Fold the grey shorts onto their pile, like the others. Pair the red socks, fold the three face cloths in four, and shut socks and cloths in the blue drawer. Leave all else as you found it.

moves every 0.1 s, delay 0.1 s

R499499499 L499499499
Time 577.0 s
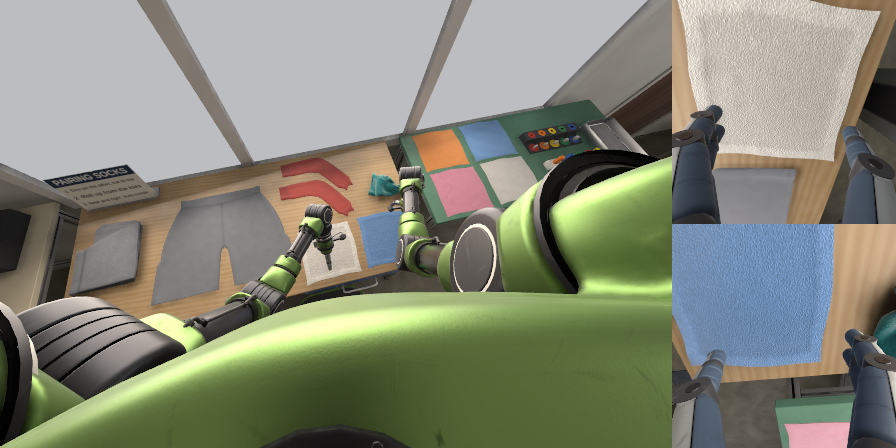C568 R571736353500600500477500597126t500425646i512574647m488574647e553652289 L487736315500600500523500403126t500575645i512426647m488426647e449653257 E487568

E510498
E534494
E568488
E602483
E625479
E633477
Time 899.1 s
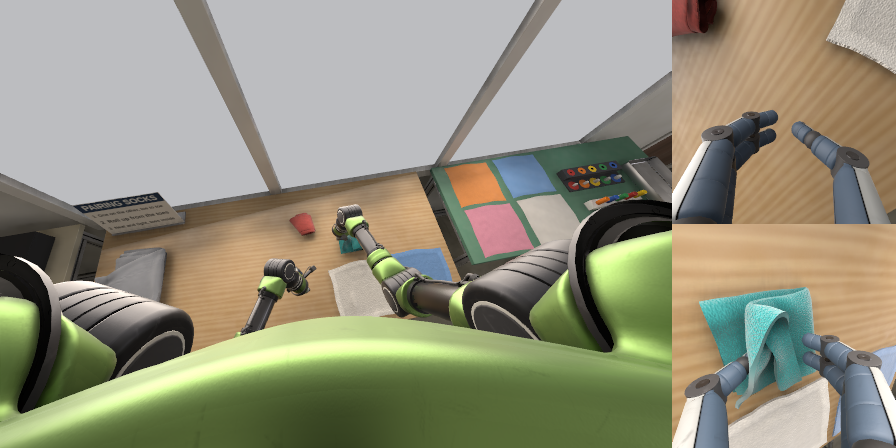C566 R517746345540591507590459516040t500471645i512528647m488528647e543654272 L462735295495595531561527426015t500517645i512485646m488485646e432650212 E495566

R503501498497500513500
R505502497496500518500
R504502497496500520500
R504503497497500520500
R503502498497500519500
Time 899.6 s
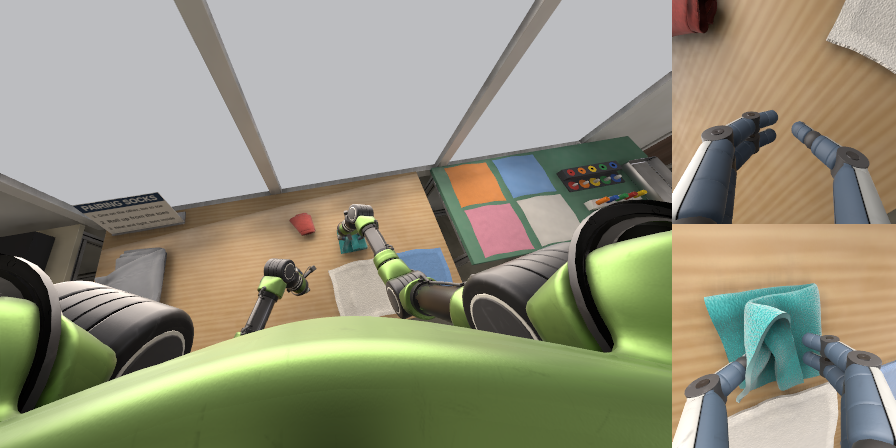C566 R517747345522598503596478518040t500471645i512528647m488528647e546655270 L462735295495595531561527426015t500517645i512485646m488485646e432650212 E495566

R497502497498500515500
R491501496498500510500
R486500495499500507500
R484500495499500505500
R483500495499500504500
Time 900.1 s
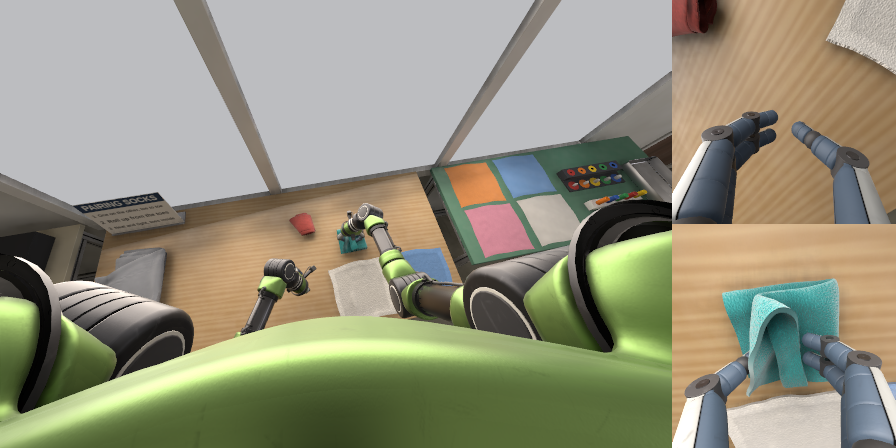C566 R514748343503600501598497518040t500471645i512528647m488528647e548655270 L462735295495595531561527426015t500517645i512485646m488485646e432650212 E495566

R483500495499500504500
R483499495500500504500
R482499496500500504500
R482499496500500504500
R481499496499500504500
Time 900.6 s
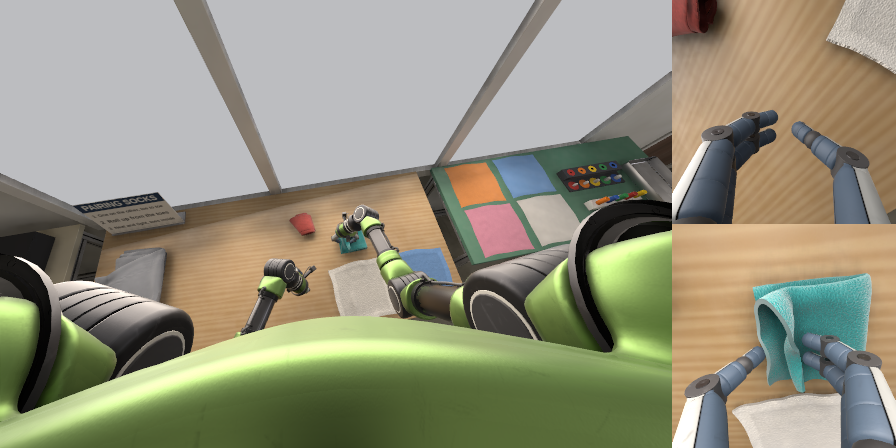C566 R506748342498600500598502518040t500471645i512528647m488528647e547655271 L462735295495595531561527426015t500517645i512485646m488485646e432650212 E495566

R482500495499500504500
R482499495499500504500
R483495496
R484489497500500502500
R484485497
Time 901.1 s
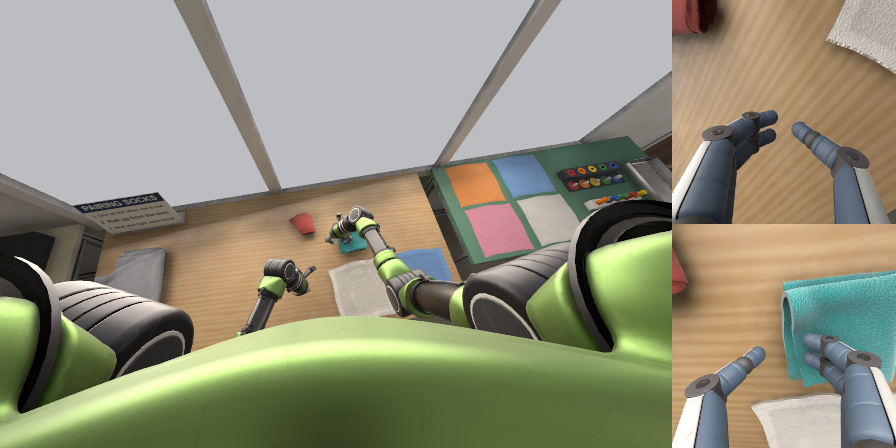C566 R500747341494600499598506518040t500471645i512528647m488528647e546655271 L462735295495595531561527426015t500517645i512485646m488485646e432650212 E495566

R486484496
R490488497
hold
hold
hold
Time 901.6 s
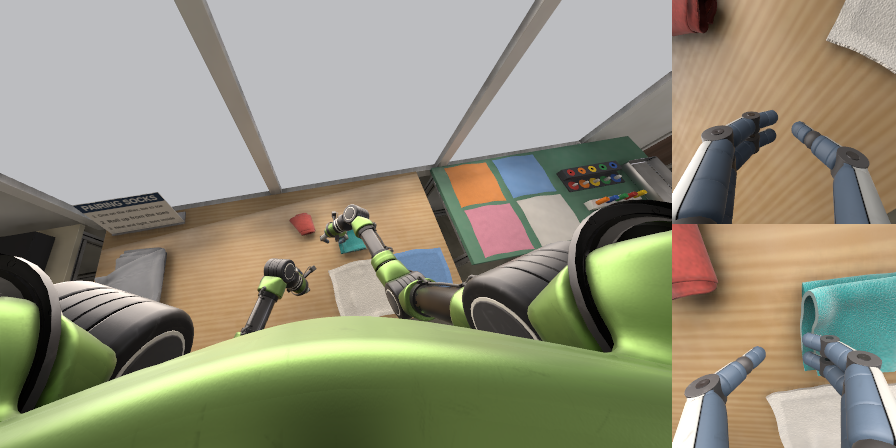C566 R495743340493600499598507518040t500471645i512528647m488528647e545655270 L462735295495595531561527426015t500517645i512485646m488485646e432650212 E495566

hold
R503492500502493499500t500501501i500499500m500499500 L501500511499500500500t500509500i500491500m500491500
R506485502503486499500t500501501 L502500523497500499500t500511500i500488500m500488500
R509482503504480498500t500501500 L504500533496500499500m500490500
R511485504504478498500 L505500537496500499500
R513490505504478497500 L505500538496500499500
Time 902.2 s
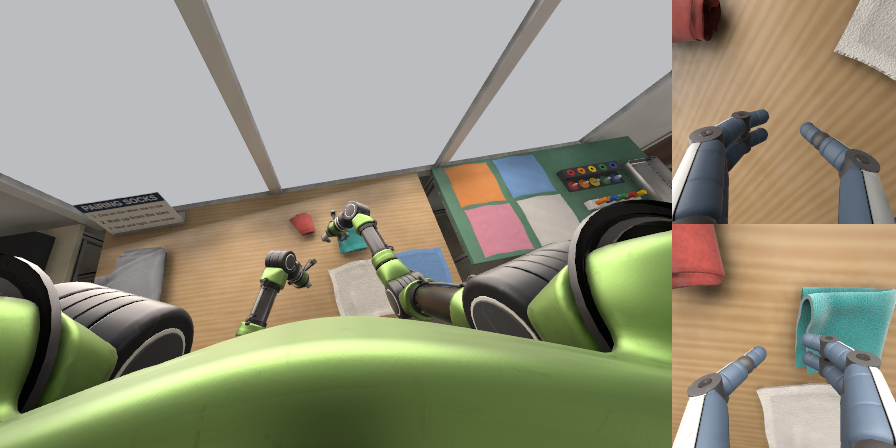C566 R497739341495600501594505532039t500472646i512527647m488527647e546655270 L462735302496596528561525425036t500527645i512474646m488474646e435652218 E495566

R515494504504478497500 L504500538496500499500
R516496504504477497500 L504500537495500499500
R517497504504477497500 L504500537495500499500
R517498504505477497500 L504500537496500499500
R517498504505478497500 L504500537496501499500
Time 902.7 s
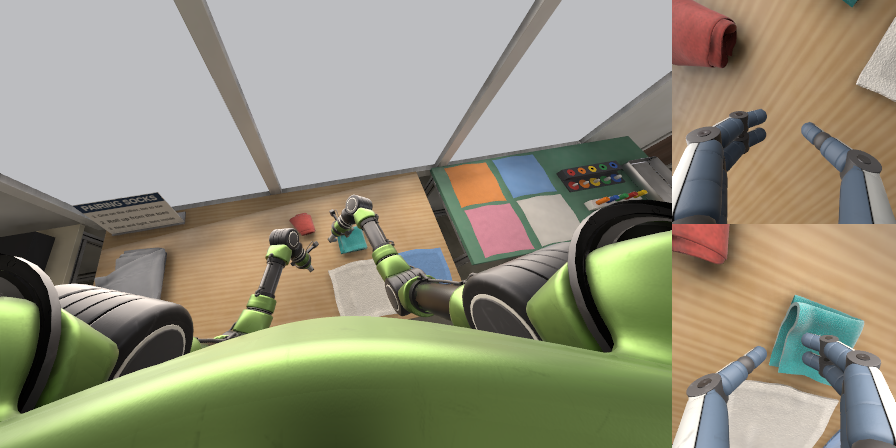C566 R503736343497600506580499561038t500472646i512527647m488527647e545655272 L464735317497598522561519423038t500528645i512473646m488473646e439656235 E495566

R517498504505478497500 L504500537496501499500
R517498504504478497500 L504500537496500499500
R517498504504478497500 L504500538496500499500
R515498504504479497500 L504500535496500499500
R511498502503484498500 L503499525
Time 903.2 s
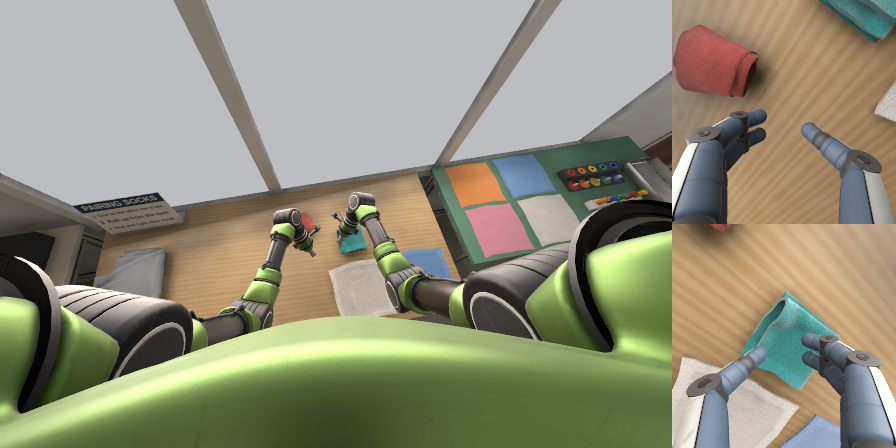C566 R510736345498599512557491582038t500472645i512527647m488527647e545654273 L466736333499599516561513422038t500528645i512473646m488473646e442656253 E495566

L502499513498500500500
hold
hold
L500499499
hold
